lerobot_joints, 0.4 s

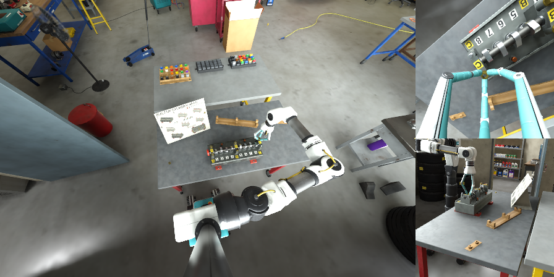R joints 72 86 -76 91 -92 85 162, 433 -523 182, 0 0 -100, 92 39 0, 13, tips 0 -13 199, 11 6 199, -11 6 199. Torso joints 430. Base. Camera 43 -27 1136, 45 -10 -89, -23 -97 -1
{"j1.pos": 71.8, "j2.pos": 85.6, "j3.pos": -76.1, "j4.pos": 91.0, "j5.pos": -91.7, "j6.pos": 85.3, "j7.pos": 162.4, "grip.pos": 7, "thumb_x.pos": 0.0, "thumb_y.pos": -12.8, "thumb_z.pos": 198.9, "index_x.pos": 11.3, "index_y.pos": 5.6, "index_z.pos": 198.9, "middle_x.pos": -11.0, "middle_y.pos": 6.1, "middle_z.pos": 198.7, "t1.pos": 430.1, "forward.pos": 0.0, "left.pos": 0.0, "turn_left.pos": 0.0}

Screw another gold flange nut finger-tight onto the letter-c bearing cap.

{"j1.pos": 71.4, "j2.pos": 85.4, "j3.pos": -75.6, "j4.pos": 91.2, "j5.pos": -92.2, "j6.pos": 85.6, "j7.pos": 140.4, "grip.pos": 10, "thumb_x.pos": 0.0, "thumb_y.pos": -15.9, "thumb_z.pos": 199.2, "index_x.pos": 14.2, "index_y.pos": 7.6, "index_z.pos": 199.0, "middle_x.pos": -14.0, "middle_y.pos": 7.8, "middle_z.pos": 199.0, "t1.pos": 430.1, "forward.pos": 0.0, "left.pos": -0.1, "turn_left.pos": 0.0}
